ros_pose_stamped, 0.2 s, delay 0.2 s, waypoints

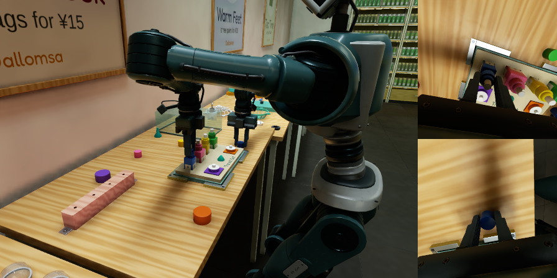R 334 -154 869, 1 1 -100, -99 -11 -1, 27. L 391 141 938, 0 0 -100, 20 -98 0, 27. Base. Camera -37 808 1283, 44 -82 -36, -88 -48 1
right_pose: {position: {x: 0.3337, y: -0.1538, z: 0.8689}, orientation: {x: -0.744, y: 0.669, z: 0.000, w: 0.004}}
right_gripper: {position: 0.0272}
left_pose: {position: {x: 0.3910, y: 0.1414, z: 0.9383}, orientation: {x: 0.995, y: 0.101, z: -0.002, w: 0.002}}
left_gripper: {position: 0.0273}
base: {forward: 0.0000, left: 0.0000, turn_left: 0.000}

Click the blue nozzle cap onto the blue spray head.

right_pose: {position: {x: 0.3336, y: -0.1538, z: 0.8689}, orientation: {x: -0.746, y: 0.666, z: 0.003, w: 0.000}}
right_gripper: {position: 0.0221}
left_pose: {position: {x: 0.3906, y: 0.1416, z: 0.9361}, orientation: {x: 0.938, y: -0.346, z: -0.002, w: 0.005}}
left_gripper: {position: 0.0214}
base: {forward: 0.0004, left: 0.0004, turn_left: 0.000}
